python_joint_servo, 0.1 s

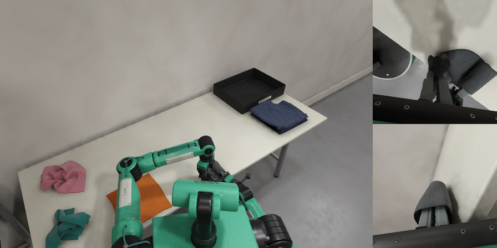R joints -2 23 -11 120 -145 22 -126, 596 -194 877, 90 43 -1, 19 -40 -90, 4. L joints 86 5 -81 92 86 -99 140, 517 -101 957, 0 0 -100, 81 -59 0, 7. Torso joints 574. Base. Camera -327 80 2039, 75 -8 -65, -14 -99 -3
right.servo_j([-0.038, 0.406, -0.185, 2.091, -2.537, 0.378, -2.206])
right.gripper.move(0.004)
left.servo_j([1.504, 0.082, -1.409, 1.599, 1.504, -1.730, 2.448])
left.gripper.move(0.007)
torso.move(0.574)
base.move(0.000, 0.000, 0.000)

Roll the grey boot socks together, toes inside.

right.servo_j([-0.032, 0.420, -0.205, 2.096, -2.598, 0.377, -2.315])
right.gripper.move(0.000)
left.servo_j([1.504, 0.082, -1.409, 1.598, 1.504, -1.730, 2.447])
left.gripper.move(0.006)
